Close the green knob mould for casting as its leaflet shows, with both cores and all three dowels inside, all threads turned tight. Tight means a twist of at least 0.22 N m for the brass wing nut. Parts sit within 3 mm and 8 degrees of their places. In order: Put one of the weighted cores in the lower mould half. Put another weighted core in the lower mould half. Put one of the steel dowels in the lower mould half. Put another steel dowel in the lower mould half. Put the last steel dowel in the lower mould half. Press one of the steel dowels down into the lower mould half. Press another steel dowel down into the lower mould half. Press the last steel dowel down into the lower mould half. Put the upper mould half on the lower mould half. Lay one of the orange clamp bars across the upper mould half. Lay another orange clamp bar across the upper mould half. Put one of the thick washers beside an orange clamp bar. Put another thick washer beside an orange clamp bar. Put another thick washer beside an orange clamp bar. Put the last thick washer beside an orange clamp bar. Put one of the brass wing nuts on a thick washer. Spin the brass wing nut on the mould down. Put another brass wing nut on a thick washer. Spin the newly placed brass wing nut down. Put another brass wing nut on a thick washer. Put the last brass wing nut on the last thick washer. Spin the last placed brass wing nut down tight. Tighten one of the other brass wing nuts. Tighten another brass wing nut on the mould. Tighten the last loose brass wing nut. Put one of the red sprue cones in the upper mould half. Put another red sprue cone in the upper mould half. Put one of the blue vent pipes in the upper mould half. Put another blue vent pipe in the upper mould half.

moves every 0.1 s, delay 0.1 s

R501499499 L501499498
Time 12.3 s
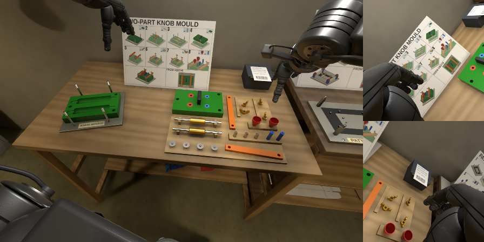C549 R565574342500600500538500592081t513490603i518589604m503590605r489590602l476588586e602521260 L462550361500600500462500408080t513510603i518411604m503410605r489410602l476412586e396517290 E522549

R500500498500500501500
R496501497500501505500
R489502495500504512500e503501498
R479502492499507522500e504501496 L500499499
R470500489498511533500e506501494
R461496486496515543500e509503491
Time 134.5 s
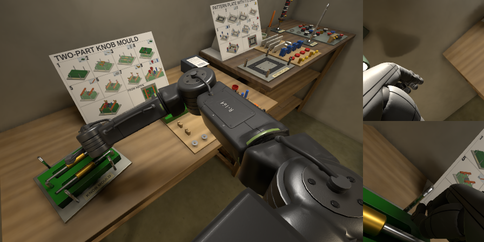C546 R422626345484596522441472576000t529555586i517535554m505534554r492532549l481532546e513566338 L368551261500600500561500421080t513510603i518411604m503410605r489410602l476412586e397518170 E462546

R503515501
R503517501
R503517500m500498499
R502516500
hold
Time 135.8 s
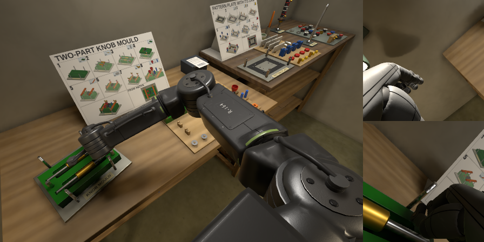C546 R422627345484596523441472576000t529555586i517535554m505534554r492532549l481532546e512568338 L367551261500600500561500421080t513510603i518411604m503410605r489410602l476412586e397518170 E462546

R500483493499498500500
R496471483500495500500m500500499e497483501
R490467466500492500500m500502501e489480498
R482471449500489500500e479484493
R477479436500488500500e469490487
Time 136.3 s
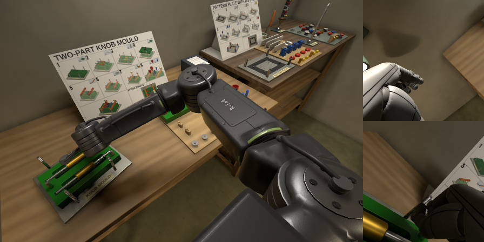C546 R421621341483596521439473574000t529555586i517535554m505532552r492532549l481532546e512563337 L368551261500600500561500421080t513510603i518411604m503410605r489410602l476412586e397518169 E462546

R474485428500487500500e463496482
R474489429500487500500e463498480
R477492434500487501500e465500479
R482499446499488501500
R487507460499488501500
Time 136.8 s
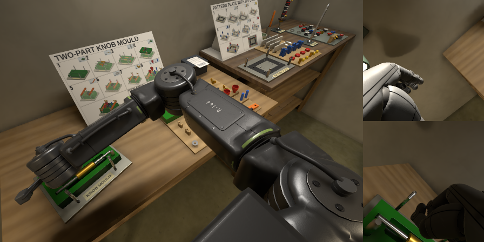C546 R411614315480596518427473562000t529555586i517535554m505533553r492532549l481532546e499561331 L368551261500600500561500421080t513510603i518411604m503410605r489410602l476412586e398518169 E462546

R492510475499490500500
R497508488
R500504495500497500500
R501501499
hold
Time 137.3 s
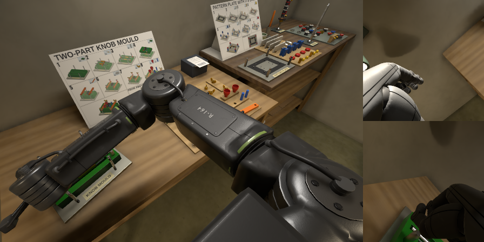C546 R406616301478596515419473552000t529555586i517535554m505533553r492532549l481532546e494562328 L368551261500600500561500421080t513510603i518411604m503410605r489410602l476412586e398518169 E462546

hold
hold
R502508501
R502516501
R501521501
R501520501
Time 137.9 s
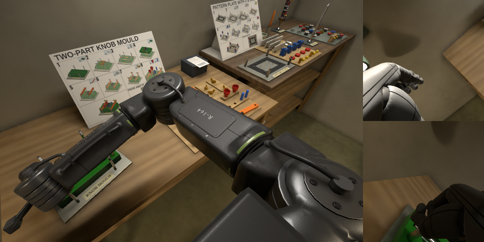C546 R406618301478596515419473552000t529555586i517535554m505533553r492532549l481532546e494564328 L368551261500600500561500421080t513510603i518411604m503410605r489410602l476412586e398518169 E462546

R501517500e500509498
R502513500e499506498
R502509499499500501500e499505498
R501507499e500504499
R502508500
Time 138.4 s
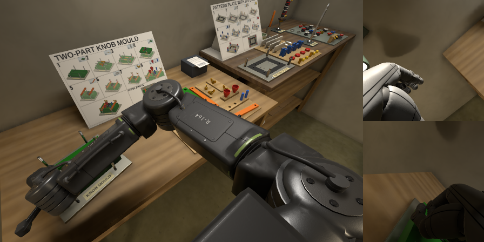C546 R406625301477596515419473552000t529555586i517535554m505534553r492532549l481532546e494568327 L368551261500600500561500421080t513510603i518411604m503410605r489410602l476412586e397518169 E462546

R502510500
R502511501
R502512501
R502513501
R502514501
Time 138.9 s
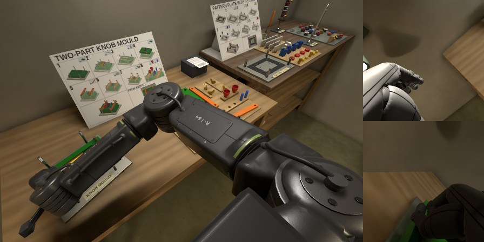C546 R405627302476596515419472551000t529555586i517535554m505534554r492532549l481532546e494570327 L368551261500600500561500421080t513510603i518411604m503410605r489410602l476412586e397518170 E462546

hold
R502514501
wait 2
R501508500
R501501499
R501495499
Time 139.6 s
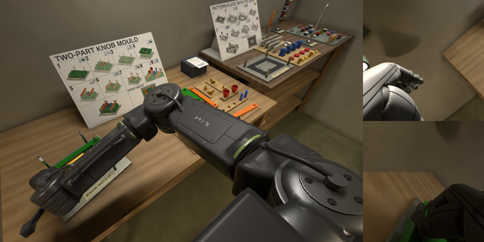C546 R405628302476596516419471551000t529555586i517535554m505535554r492532549l481532546e493570327 L367551261500600500561500421080t513510603i518411604m503410605r489410602l476412586e396518170 E462546

R501488499m500499499
R501475499m500499499e498483502
R502465499
R502470499500500500500
Rm500501501
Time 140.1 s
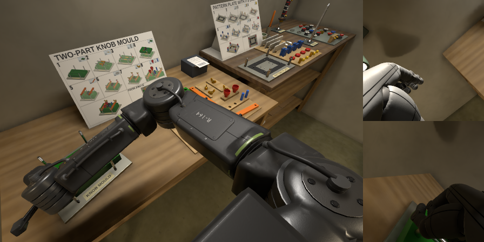C546 R406621301477596514419473552000t529555586i517535554m505533553r492532549l481532546e494566327 L368551261500600500561500421080t513510603i518411604m503410605r489410602l476412586e398518169 E462546

R501495500
hold
hold
hold
Rt500499502i500499503
Rt499488511i500496521m500500501
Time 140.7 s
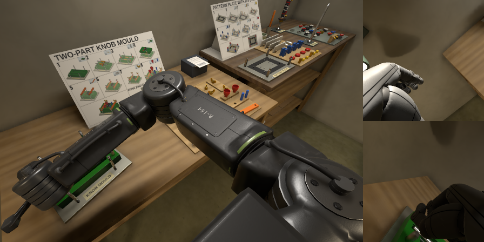C546 R406617301477596514419473552000t529555586i517535554m505534554r492532549l481532546e494563328 L368551261500600500561500421080t513510603i518411604m503410605r489410602l476412586e398518169 E462546

Rt497467519i500511544m500501504r500500501
Rt488450516i498543547m501501506r500500503l501500501
Rt487451507i498556529m501501505r500502505
Rt488466499i496541506m500501504l500501503
Rt492482497i497519497m500502503r500501503l500501503
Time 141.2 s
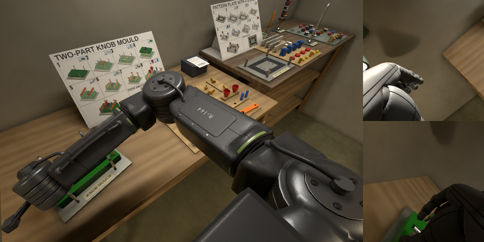C546 R406617301477596514419473552032t520508606i516570607m505535559r492532552l482532547e494563328 L368551261500600500561500421080t513510603i518411604m503410605r489410602l476412586e398518169 E462546

Ri498507498
Rr500500501
hold
Rt500499500
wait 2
R504485503500501499500
R509472509499503498500
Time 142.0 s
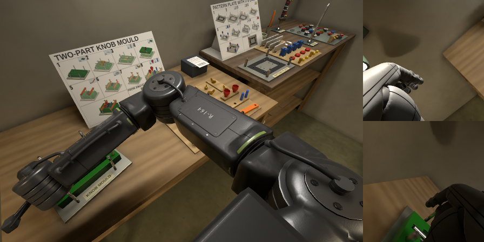C546 R406617301477596514419473552061t513489603i513588604m505537562r492533555l482533550e494563328 L368551261500600500561500421080t513510603i518411604m503410605r489410602l476412586e398518169 E462546

R522466524498504497500e523477517
R536472540498505497500e538478525
R547482553498505497500e554483529
R553491560498505497500e561490528
R555497562498505496500e565492524
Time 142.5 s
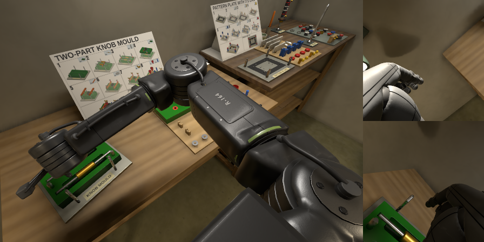C546 R417606314482597513421477557061t513489603i513588604m505537562r492533555l482533550e505556335 L368551261500600500561500421080t513510603i518411604m503410605r489410602l476412586e397518169 E462546

R555500562498505496500e566494519
R555501561498505496500e564494513
R555500561497505497500e564494508
R555499561497506497500
R555499561497506497500
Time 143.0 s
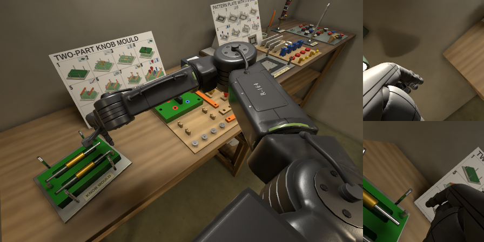C546 R440606340487599511424483563061t513489603i513588604m505537562r492533555l482533550e533553342 L368551261500600500561500421080t513510603i518411604m503410605r489410602l476412586e397518169 E462546

R554499561498505497500
R554500562498505497500e549499494
R554500562498505497500e543498492
R555500561498505496500e537495491
R555500561498505497500
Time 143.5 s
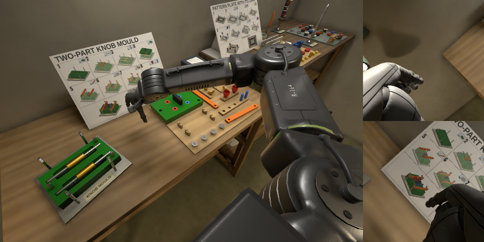C546 R460607363491599508428488568061t513489603i513588604m505537562r492533555l482533550e556553341 L368552261500600500561500421080t513510603i518411604m503410605r489410602l476412586e397519169 E462546

R554499561497505497500
R554499561497506497500
R553500560498506497500
R549504555498505497500
R543509547498505497500
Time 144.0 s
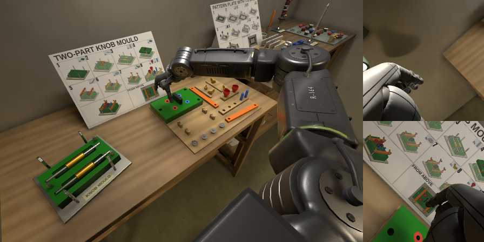C546 R483606389496600504433495574061t513489603i513588604m505537562r492533555l482533550e568552337 L368551261500600500561500421080t513510603i518411604m503410605r489410602l476412586e397518169 E462546

R531517535498505497500e496503501
R520521522498505497500
R510517511
hold
hold
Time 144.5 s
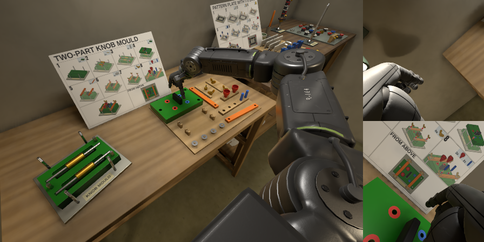C546 R496614403500600500438500579061t513489603i513588604m505537562r492533555l482533550e567554337 L368551261500600500561500421080t513510603i518411604m503410605r489410602l476412586e397518169 E462546

hold
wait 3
R499499499
hold
hold
hold
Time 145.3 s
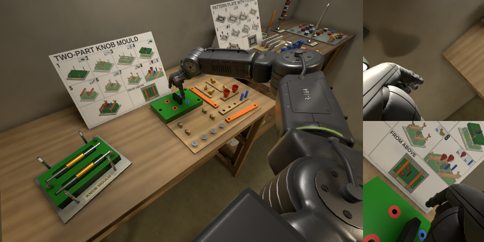C546 R496614403500600500438500579061t513489603i513588604m505537562r492533555l482533550e566555338 L368551261500600500561500421080t513510603i518411604m503410605r489410602l476412586e397518169 E462546

R501508498500501500500t500503501i500497501
R501516498t500505501i500495501
R501521498t500505501i500495501
R500520499t500505500i500496500
R500515499t500504501
R500511499t500515502i500490501m500500498r500501499l500500499
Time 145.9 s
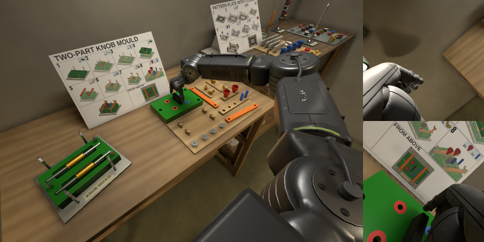C546 R496620403500600500439500579050t513495604i513579607m505537562r492533555l482533550e566557338 L368551261500600500561500421080t513510603i518411604m503410605r489410602l476412586e397518169 E462546

Rt500503500i500504499m500499500r500501500l501500500
Rt500507500i500499500m500500499r500500499l500500499
Rt500506500i500498500m500500498r500500498l500500499
Rt500508500i500495500l500500498
Rt500510500i500494500m500500497r500500498
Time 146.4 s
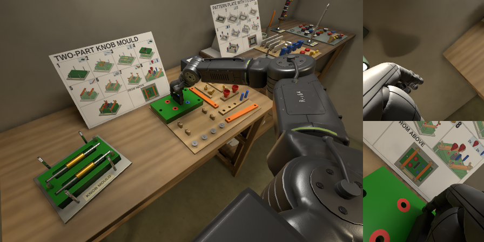C546 R496623403500600500439500579042t513502605i513576607m505537561r492534554l482533549e565558338 L368551261500600500561500421080t513510603i518411604m503410605r489410602l476412586e397518169 E462546

Rt500512500i500494500l500501498
Rt500514500i500493500m500500498r500501498
Rt500515500i500493500
Rt501517500i501491500m500500499
Rt501518500i500490500m500500499l500500499
Rt501520500i500489500r499500499
Rt501522500i500489500m500500499
Rt502523499i501488500r500500499
Rt502525499i501487500m500500499l501500499
Rt502526498i501485499r500501499
Rt502527498i501484499m500501499l500501499
Rt502529498i501483499
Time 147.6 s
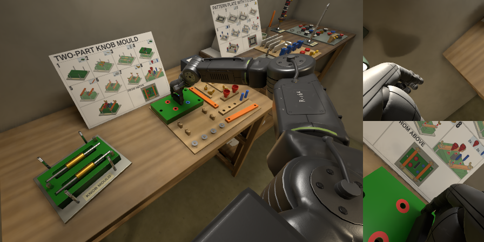C546 R496623403501600500439500579041t513501605i513572608m505537555r492536549l482534544e565558338 L368551261500600500561500421080t513510603i518411604m503410605r489410602l476412586e397518169 E462546

Rt502530497i501482498m500500499r500500499
R500491499t502532497i501481498m500500499l500500499
R500476499t502533496i501481498r500500499
R493461492500499501500t502532495i501477497m500500499
R482450480500497501500i501472496r500501499
R470450465500496500500e500482499
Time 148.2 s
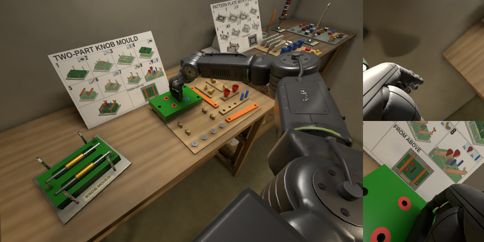C546 R495618402501600500439501579036t513507605i513573607m505537554r492536548l482535544e566556337 L368551261500600499561499421080t513510603i518411604m503410605r489410602l476412586e397518168 E462546

R460461455501496500500e493485502
R454473450500496500500e484487505
R452483448500496500500e480490506
R452487448500496500500e475491507
R453488447500496500500e472491507
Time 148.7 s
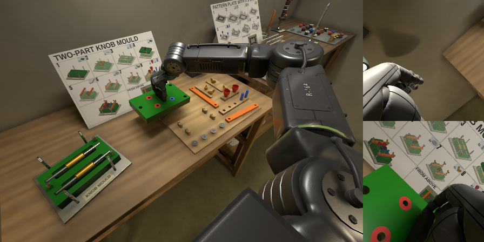C546 R478604384501600500434500575036t513506605i512573607m505537554r492536548l482535543e564550338 L368551261500600500561499421080t513510603i518411604m503410605r489410602l476412586e397518168 E462546

R453488446500496501500e468491507
R453487446500496501500e463492507
R452487447500496500500e459492506
R453487448500496500500e456490504
R453488447499496500500e453490502
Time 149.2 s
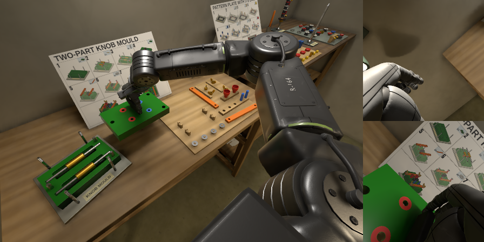C546 R457601362501600500430500572036t514506605i512573607m505537554r492536548l482535543e551547341 L368551261500600500561500421080t513510603i518411604m503410605r489410602l476412586e397518168 E462546

R453487448500496501500t500530494i503472496m500501499r500500499l500501499e451489499
R453487447500496501500e449491497
R453487447500496500500e447492494
R453488447500496500500e447493491
R453489447500496500500e445493487
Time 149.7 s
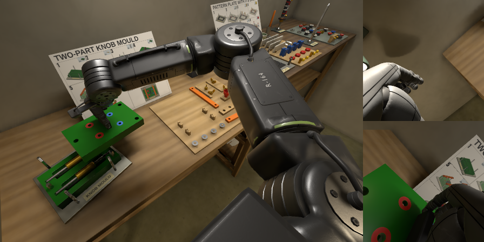C546 R437597341501600500426501568037t512507605i512573607m505538553r492536547l481536542e531543341 L368551261500600500561500421080t513510603i518411604m503410605r489410602l476412586e397518169 E462546

R456497451500496501500e448497485
R460508455500496501500e451504484
R470521465500496501500e462511487
R482528478500496501500e475517492
R493525490e488516497
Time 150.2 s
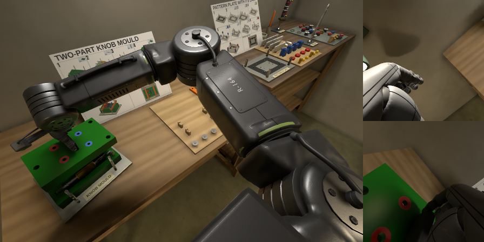C546 R420600323501600500423501563037t512507605i512573607m505538553r492536547l481536542e510543335 L368551261500600500561500421080t513510603i518411604m503410605r489410602l476412586e398518169 E462546

R500515497e497510500
Re499504500
hold
hold
hold
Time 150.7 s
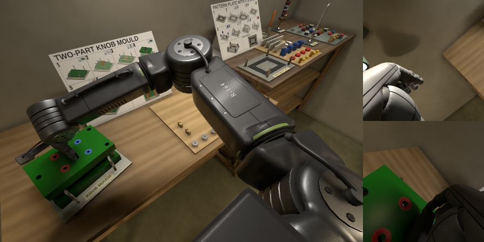C546 R418606321500600500421500562037t512507605i512573607m505538553r492536547l481536542e507547335 L368551261500600500561500421080t513510603i518411604m503410605r489410602l476412586e398518169 E462546

hold
hold
R503496500
R504495500
hold
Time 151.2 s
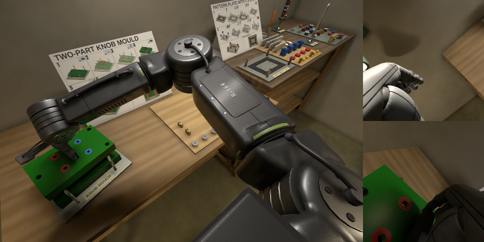C546 R419606321500600500421500562037t512507605i512573607m505538553r492536547l481536542e507547335 L368551261500600500561500421080t513510603i518411604m503410605r489410602l476412586e398518169 E462546

hold
R502496500
hold
hold
R501497499500500499500
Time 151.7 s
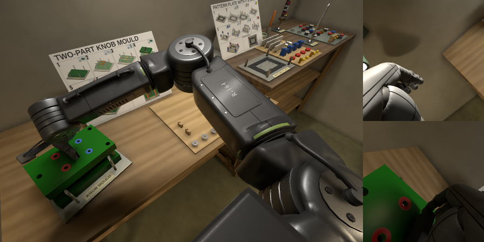C546 R419606321500600500421500562037t512507605i512573607m505538553r492536547l481536542e507547335 L368551261500600500561500421080t513510603i518411604m503410605r489410602l476412586e398518169 E462546

R501498498499500498500
R501500498
R501502498
R502503499
R502503500
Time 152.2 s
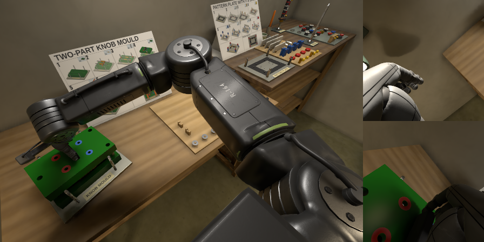C546 R419607321502600499421502562037t512507605i512573607m505538553r492536547l481536542e506547335 L368551261500600500561500421080t513510603i518411604m503410605r489410602l476412586e398518169 E462546

R502503500
R502503500
R502504499
R502504499
R501503499
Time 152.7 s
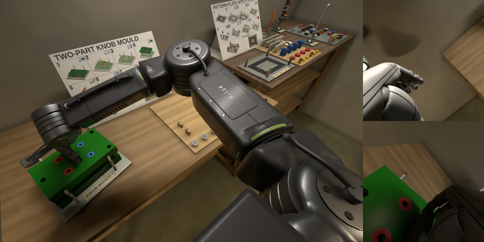C546 R419610321502600499422502562037t512507605i512573607m505538553r492536547l481536542e506549335 L368551261500600500561500421080t513510603i518411604m503410605r489410602l476412586e398518169 E462546

R501503500
R502503500
R502504499
R502504499e498500499
R501503499
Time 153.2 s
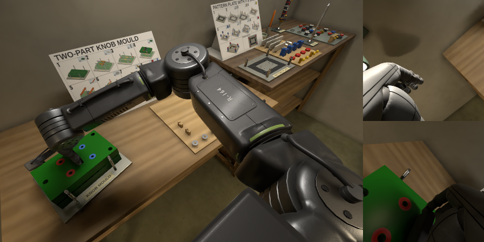C546 R419613321502600499422502562037t512507605i512573607m505538553r492536547l481536542e506551335 L368551261500600500561500421080t513510603i518411604m503410605r489410602l476412586e398518169 E462546

hold
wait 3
R502500500t501517499i502484500
Rt500502500i500499500
R502499500t500499500i500501500
Rt500499500i500501500
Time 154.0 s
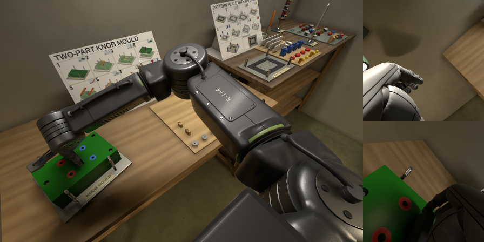C546 R419615321502600499422502562039t512505605i512575607m505538553r492536547l481536542e505551335 L368551261500600500561500421080t513510603i518411604m503410605r489410602l476412586e397518169 E462546

R501496500t500498500i500501500
R502493500t500498500i500502500
R502484499t500489500i500508499m500499503r500500501l500500501
R502477499i500509498m500500505r500498505l501498503
R501480499m500500505r500499504l501498505
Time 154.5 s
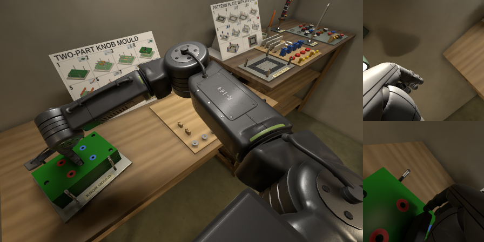C546 R419612321502600499421502562050t512497605i512582606m505538554r492536547l481535543e506550335 L368551261500600500561500421080t513510603i518411604m503410605r489410602l476412586e397518169 E462546

R501488500m500500505r500497504l501498505
Rt500499500m500499504r500499504
Rm500499504r500499504l500499502
hold
Rl500500501
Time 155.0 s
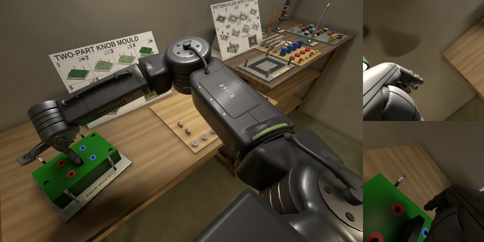C546 R419608321502600499421502562054t512493604i512582606m505537561r492533554l482533549e506548335 L368551261500600500561500421080t513510603i518411604m503410605r489410602l476412586e397518169 E462546

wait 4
Ri501504499m500500501
Rt500499500i502505499m499501510
Rt500498500i505506499m499510528
Rt500497499i506505499m499535539
Ri505503499m501546530
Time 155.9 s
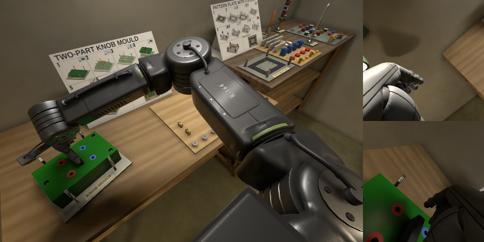C546 R419608321502600499421502562059t512492604i516587605m504541583r492533555l482533550e506548335 L368551261500600500561500421080t513510603i518411604m503410605r489410602l476412586e397518169 E462546

Rm501540513
Rm501523502
Rt500499500
hold
hold
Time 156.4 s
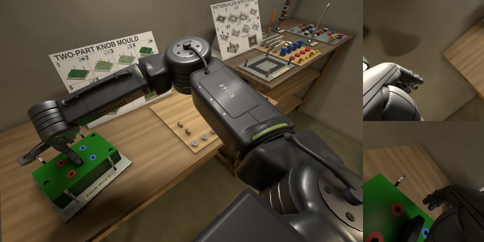C546 R419608321502600499421502562081t512489603i520589604m505589605r492533555l482533550e506548335 L368551261500600500561500421080t513510603i518411604m503410605r489410602l476412586e397518169 E462546

hold
R508488503500501500500t500506501i500491501m500495500
R517477507500502500500t500511501i500485501m500489500
R536476516500504500500t500513501i500486501m500489500e534484512
R555484524500504500500i500489500m500489500e553488517
R569496531500504500500i500495500m500489500e567494518
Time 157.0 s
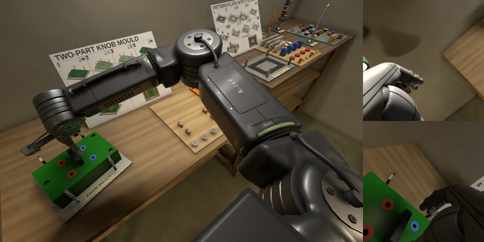C546 R426602324502600499423502564064t512500604i520574605m505578605r492533555l482533550e511545337 L368551261500600500561500421080t513510603i518411604m503410605r489410602l476412586e398518169 E462546

R575503534500504500500t500502499i500496500m500495500
R576507534500504500500t500503498m500495500
R575508534500504499500t500497500m500498500
R575509534500504499500t500505500i500495500m500494499r500501499e578509496
R576509534500504499500t500504500i501500500m500499500r500501500e580510489
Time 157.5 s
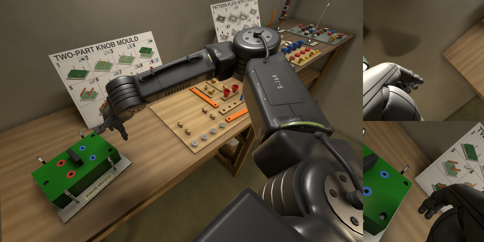C546 R455603338501600500427501568052t512504605i520569605m505569605r492533555l482533550e541545342 L368551261500600500561500421080t513510603i518411604m503410605r489410602l476412586e397518169 E462546

R576509534500504500500t500502500i500501500r500500501e580511481
R576508534500504500500t500503500
R575508534500505500500t500505500i499498500m500498500r499500500
R575508534500505499500t500500499i500501500m500501500r499500500
R575508534500505499500t500500499i500501500
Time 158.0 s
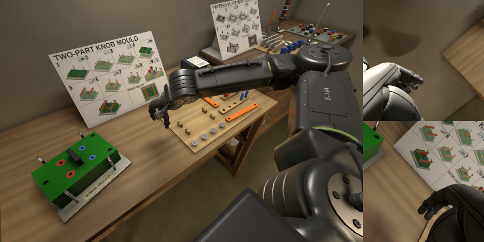C546 R486606352501600499431501573044t512511605i520567605m505567605r491534555l482533550e575550334 L368551261500600500561500421080t513510603i518411604m503410605r489410602l476412586e397518169 E462546

R575508533500504499500t500499500
R575508534501504500500r501500500
R575508534501504500500
R575508534501504500500
R574508533500504499500
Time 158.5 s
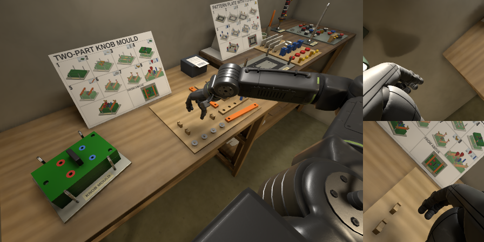C546 R518610367501600499436501577047t512510605i520569605m505569605r492534556l482533550e597558316 L367551261500600500561500421080t513510603i518411604m503410605r489410602l476412586e397518169 E462546

R574507533500504499500e519511470
R574508533500505499500
R574508534501505500500
R572509533501504500500
R567511530501504500500
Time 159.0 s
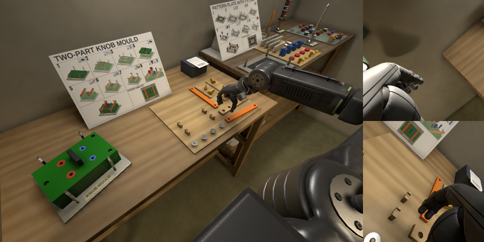C546 R549614381500600499441501581046t512510605i520569605m505569605r492534556l482533550e606562303 L367551261500600500561500421080t513510603i518411604m503410605r489410602l476412586e397518169 E462546

R558514526501504499500
R543520519501504499500
R528522512501504499500e497504505
R514517506
hold
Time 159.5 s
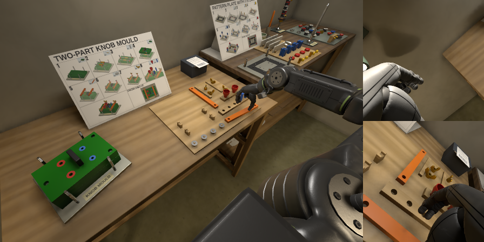C546 R569622390500600500445500584046t512510605i520569605m505569605r492534556l482533550e606562303 L367551261500600500561500421080t513510603i518411604m503410605r489410602l476412586e396518169 E462546

R501502499
hold
hold
R500499499
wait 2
R498499499
hold
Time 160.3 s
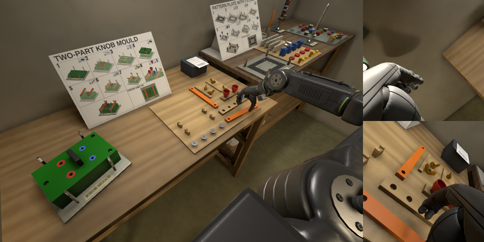C546 R570623391501600500446500584046t512510605i520569605m505569605r492534556l482533550e606563303 L367551261500600500561500421080t513510603i518411604m503410605r489410602l476412586e397518169 E462546

hold
hold
hold
R500507499t500505500i500495500m500495500
R501515499
R501521499500500501500i500495500m500495500
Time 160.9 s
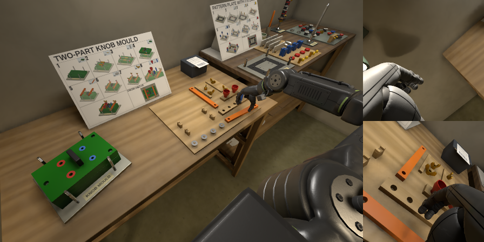C546 R569624391501600500446500584045t512511605i520568606m505568605r492534556l482533550e606563303 L367551261500600500561500421080t513510603i518411604m503410605r489410602l476412586e397518169 E462546

R500519499t500504500i500495500m500495500
R500515499t500504500i500494500m500495500
R500510498t500504500i500494500m500495500
R501506499t500505500i500494500m500495500
R500502499t500505500i500494500m500495500
